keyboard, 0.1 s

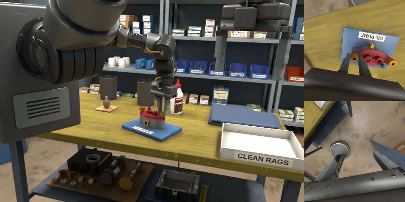R 190 75 502, 0 100 0, 71 0 -71, 110. L 58 350 1045, 0 100 0, -74 0 67, 25. Camera 1422, 1 28 96, 100 -3 0

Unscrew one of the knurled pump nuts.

L> q12 x25
